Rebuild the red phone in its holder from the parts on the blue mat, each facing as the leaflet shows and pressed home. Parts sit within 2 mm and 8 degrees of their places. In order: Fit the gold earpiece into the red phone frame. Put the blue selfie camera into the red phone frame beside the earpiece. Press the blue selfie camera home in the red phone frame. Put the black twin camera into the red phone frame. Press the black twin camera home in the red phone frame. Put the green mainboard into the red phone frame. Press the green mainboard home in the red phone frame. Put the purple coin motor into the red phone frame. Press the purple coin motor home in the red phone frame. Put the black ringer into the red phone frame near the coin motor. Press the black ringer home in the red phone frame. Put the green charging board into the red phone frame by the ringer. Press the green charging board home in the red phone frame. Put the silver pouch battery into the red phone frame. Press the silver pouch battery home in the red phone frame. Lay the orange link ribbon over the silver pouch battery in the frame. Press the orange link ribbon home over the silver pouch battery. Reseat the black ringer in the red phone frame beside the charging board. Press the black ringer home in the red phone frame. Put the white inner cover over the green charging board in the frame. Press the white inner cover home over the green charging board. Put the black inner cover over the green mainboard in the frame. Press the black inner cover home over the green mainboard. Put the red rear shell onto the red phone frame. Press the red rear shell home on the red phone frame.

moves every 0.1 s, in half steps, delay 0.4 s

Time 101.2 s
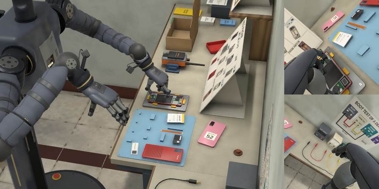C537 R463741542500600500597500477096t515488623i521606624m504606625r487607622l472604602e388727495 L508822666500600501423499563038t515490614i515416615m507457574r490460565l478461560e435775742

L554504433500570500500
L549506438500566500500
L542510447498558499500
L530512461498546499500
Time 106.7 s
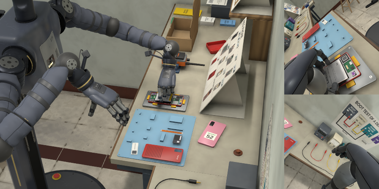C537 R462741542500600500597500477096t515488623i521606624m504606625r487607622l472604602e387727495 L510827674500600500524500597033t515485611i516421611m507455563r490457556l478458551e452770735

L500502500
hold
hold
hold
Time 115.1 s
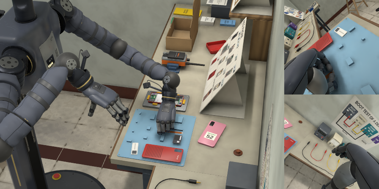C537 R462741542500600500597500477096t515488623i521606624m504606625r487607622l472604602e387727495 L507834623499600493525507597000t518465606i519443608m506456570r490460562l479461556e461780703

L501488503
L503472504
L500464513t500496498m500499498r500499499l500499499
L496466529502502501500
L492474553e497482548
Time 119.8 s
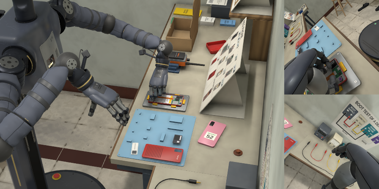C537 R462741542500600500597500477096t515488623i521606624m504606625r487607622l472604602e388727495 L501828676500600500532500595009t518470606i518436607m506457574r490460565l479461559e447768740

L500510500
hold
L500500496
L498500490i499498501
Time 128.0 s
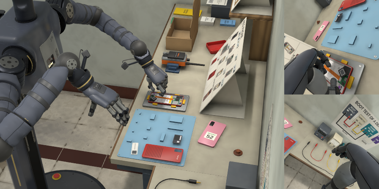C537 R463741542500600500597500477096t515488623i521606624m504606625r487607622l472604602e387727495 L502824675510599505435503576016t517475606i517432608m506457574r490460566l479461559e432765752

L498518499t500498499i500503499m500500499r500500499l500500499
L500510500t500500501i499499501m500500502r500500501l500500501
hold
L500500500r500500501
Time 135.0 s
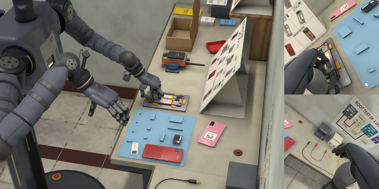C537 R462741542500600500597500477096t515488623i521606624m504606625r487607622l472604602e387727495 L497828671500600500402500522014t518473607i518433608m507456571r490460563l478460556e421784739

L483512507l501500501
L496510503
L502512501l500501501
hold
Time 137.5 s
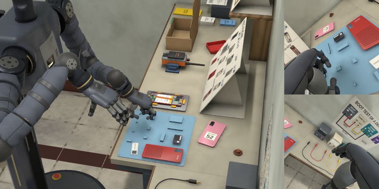C537 R462741542500600500597500477096t515488623i521606624m504606625r487607622l472604602e388727495 L486821623500600500401500513017t517475607i517431608m507456574r490460566l479461560e429801695

L495512459
L496510478497498501500
hold
L500502500500498500500
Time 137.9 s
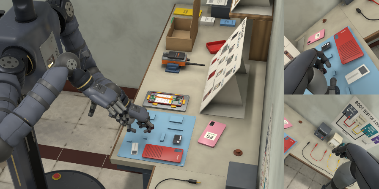C537 R462742542500600500597500477096t515488623i521606624m504606625r487607622l472604602e387727495 L484822606500600501400500508017t517475607i517431608m507456574r490460566l479461560e430801679

hold
hold
Lt504498501i500497501m500500501
Lt525485502i499480508m499501515r500501505l500501501
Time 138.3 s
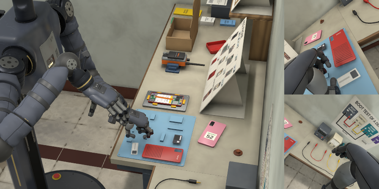C537 R462741542500600500597500477096t515488623i521606624m504606625r487607622l472604602e387727495 L483824603500600500400500506017t517475607i517431608m507456574r490460566l479461560e430801676

Lt543467495i502452505m497472546r498491534l499500516
Lt543450482i504438490m497419543r494449553l492480539
Lt521444470i508454484m499399511r493406529l482437536
Lt494452471i508479488m501427484r495414498l480424510
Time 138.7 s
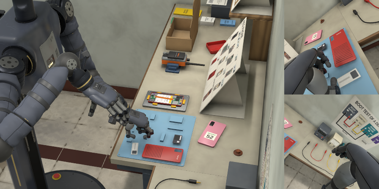C537 R462741542500600500597500477096t515488623i521606624m504606625r487607622l472604602e387727495 L483824603500600500400500506016t525471609i516424612m506457579r490460568l479461560e430801676

Lt487471480i506491492r499453482l488444487
Lt494490491i502499500m500494495r500489492l498482490
Lt498506505i494521517m499522513r501506504l500496497
Lt494522513i491554529m499570515r502545516l502516509
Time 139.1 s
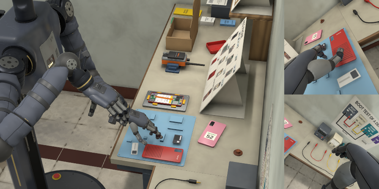C537 R462741542500600500597500477096t515488623i521606624m504606625r487607622l472604602e387727495 L483824603500600500400500506030t564403578i525361602m504355610r483368608l460393598e430801676

Lt483536513i492580521m501595480r505585495l511557508
Lt471544502i497564507m503572454r506581458l517574478
Lt474535496i501535498m502530457r505545452l513552460
Lt482521495i501510498m501506481l509518467
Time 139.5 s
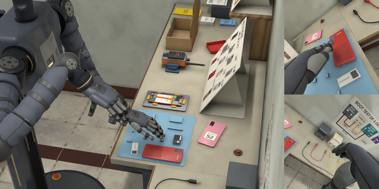C537 R462741542500600500597500477096t515488623i521606624m504606625r487607622l472604602e387727495 L483824603500600500400500506007t556406582i520383619m503384624r484379614l460388595e430801676

Li500503499m500501494l503502488
Lt497503498i500503499m500500497r500500494l501500494
L498502492t497503498i501505498
L496510478e508496489
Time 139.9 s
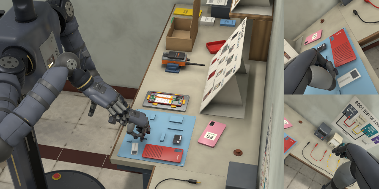C537 R462741542500600500597500477096t515488623i521606624m504606625r487607622l472604602e387727495 L483824603500600500400500506000t526452584i517446626m506456577r490460572l477461566e430801676

L497518471e521492491
L501522478e520492497
L501522489
L499518497
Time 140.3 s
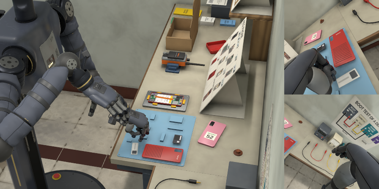C537 R462741542500600500597500477096t515488623i521606624m504606625r487607622l472604602e387727495 L483825601500600500400500506000t521456581i517452624m506456574r490460567l478461560e430800675

L496510500
L488502501
L484500500
L481500501i500501500
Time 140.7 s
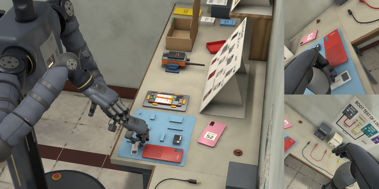C537 R463741542500600500597500477096t515488623i521606624m504606625r487607622l472604602e387727495 L483829597500600500400500506000t521456581i518452624m506456574r490460566l478461560e432799674

L486498501i499496502
L497496501i499497501
L504490502i500502500
L503482499
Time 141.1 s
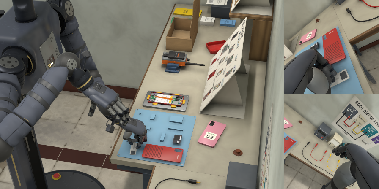C537 R462741542500600500597500477096t515488623i521606624m504606625r487607622l472604602e387727495 L479829598500600500400500506000t521456581i517452624m506456574r490460566l478461560e430800674

L496478507
L487476520
L481482526
L484492521
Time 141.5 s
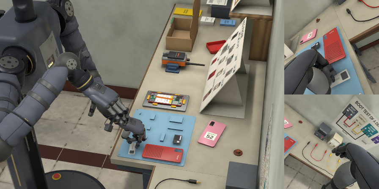C537 R463742542500600500597500477096t515488623i521606624m504606625r487607622l472604602e387727495 L479827598500600500400500506000t521456581i517452624m506456574r490460566l478461560e431800674

L491500513
hold
hold
L500500500
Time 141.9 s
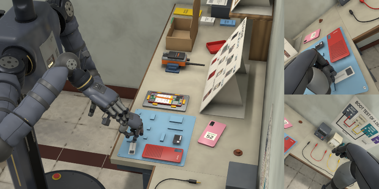C537 R462741542500600500597500477096t515488623i521606624m504606625r487607622l472604602e387727495 L477824602500600500400500506000t521456581i517452624m506456574r490460566l478461560e429801677

hold
Lt500500502i499497501
Lt499502517i498483504
Lt497519538i497463504
Lt496542539i499452499
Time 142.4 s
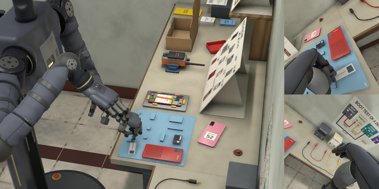C537 R462741542500600500597500477096t515488623i521606624m504606625r487607622l472604602e387727495 L476824603500600500400500506000t521456581i517452624m506456574r490460566l478461560e429801678

Lt496551522i500461495l501500500
Lt498535505
Lt499517498
Lt499507499
hold
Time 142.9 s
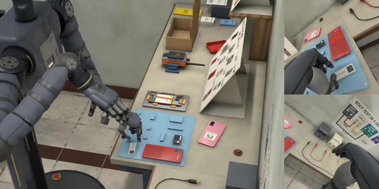C537 R462741542500600500597500477096t515488623i521606624m504606625r487607622l472604602e387727495 L476824603500600500400500506049t516494625i515403626m506456574r490460566l478461560e429801678

Lt500493501i500502500
Lt500484501i500511500
Lt500485498
Lt500488493i500507498
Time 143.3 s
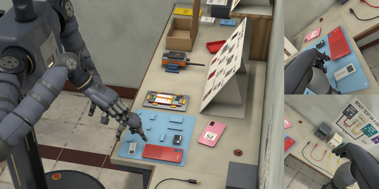C537 R462741542500600500597500477096t515488623i521606624m504606625r487607622l472604602e387727495 L476824603500600500400500506069t515512623i515399625m506456574r490460566l478461560e429801678

Lt500488485i500509486
Lt501490485i501511482
Lt501489490i501509486
Lt501489496i501510495
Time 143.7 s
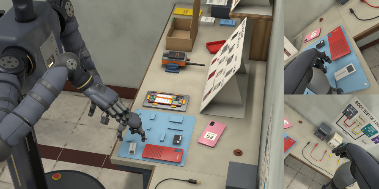C537 R462741542500600500597500477096t515488623i521606624m504606625r487607622l472604602e387727495 L476824603500600500400500506046t515494621i515410625m506456574r490460566l478461560e429801678

Lt500498499i500502498
Lt500498499i501504498m500500498r500500498l500499498
Li500505500m500501500r500500499l501500500
Li500504501m500500501r500500501
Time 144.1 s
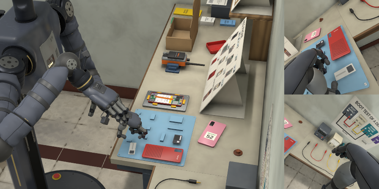C537 R462741542500600500597500477096t515488623i521606624m504606625r487607622l472604602e387727495 L476824603500600500400500506022t517478607i516427608m506456574r490460566l478461560e429801678

Lt500498500i500503501m500500501r500500501l500500501
Li500501499
Li500501500
Li500502500
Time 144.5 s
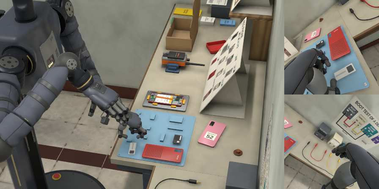C537 R462741542500600500597500477096t515488623i521606624m504606625r487607622l472604602e387727495 L476824603500600500400500506019t516477606i517430608m506457574r490460566l479461560e429801678

Lt501498499i501504499m500500497r500500497l501500498
Lt501499500i500499500m500499500r501500500l501500500
Li500498500m500500501r500500501
Ll500500501
hold
L499502497
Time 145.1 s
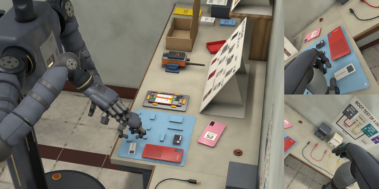C537 R462741542500600500597500477096t515488623i521606624m504606625r487607622l472604602e387727495 L476824603500600500400500506015t517475606i518434607m506456573r490460565l479461559e429801678

L500518487500504500500
L501534473500506500500
L501538473500506500500e504498493
L500534482e504500500
L499526493498502499500
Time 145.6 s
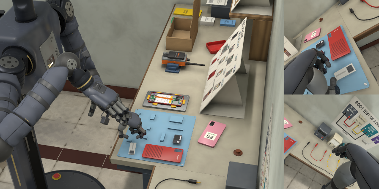C537 R462741542500600500597500477096t515488623i521606624m504606625r487607622l472604602e387727495 L476825602500600500400500506016t517475606i517431607m506457574r490460566l479461560e429801678

L498518499498502499500
L499510502
L500504500
hold
